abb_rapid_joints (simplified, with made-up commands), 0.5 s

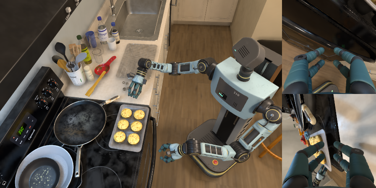R joints 17 50 19 104 -104 79 -22, 551 -394 979, 74 39 -55, -49 -26 -83, 22, tips 19 -19 131, 19 19 131, -19 19 131, -19 -19 131. L joints 40 3 -25 89 -146 80 -73, 607 -4 864, 47 -52 -71, -38 -85 37, 22, tips 19 19 131, 19 -19 131, -19 -19 131, -19 19 131. Torso joints 586. Camera 903 354 2001, -30 -55 -78, -82 56 -8
T_ROB_R: MoveAbsJ [16.5,49.9,19.2,104.5,-104.2,78.5,-22.1], v10, fine, tool0;
T_ROB_R: g_MoveTo 21.9;
T_ROB_R: Set_thumb [18.6,-18.8,131.3];
T_ROB_R: Set_index [18.6,19.2,131.4];
T_ROB_R: Set_middle [-18.6,19.2,131.4];
T_ROB_R: Set_ring [-18.6,-19.2,131.4];
T_ROB_L: MoveAbsJ [39.6,3.3,-25.2,89.1,-145.7,80.1,-73.1], v10, fine, tool0;
T_ROB_L: g_MoveTo 21.9;
T_ROB_L: Set_thumb [18.6,19.1,130.8];
T_ROB_L: Set_index [18.6,-19.0,130.9];
T_ROB_L: Set_middle [-18.6,-19.1,131.3];
T_ROB_L: Set_ring [-18.6,19.1,131.1];
Set_torso [585.6];

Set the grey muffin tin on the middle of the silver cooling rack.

T_ROB_R: g_MoveTo 21.4;
T_ROB_R: Set_index [18.6,19.3,131.5];
T_ROB_R: Set_middle [-18.6,19.3,131.5];
T_ROB_R: Set_ring [-18.6,-19.2,131.5];
T_ROB_L: MoveAbsJ [48.9,-1.3,-19.6,85.1,-147.2,79.4,-30.7], v200, fine, tool0;
T_ROB_L: g_MoveTo 22.2;
T_ROB_L: Set_thumb [18.6,19.2,130.8];
T_ROB_L: Set_index [18.6,-18.9,130.9];
T_ROB_L: Set_middle [-18.6,-18.9,131.5];
T_ROB_L: Set_ring [-18.6,18.6,131.5];
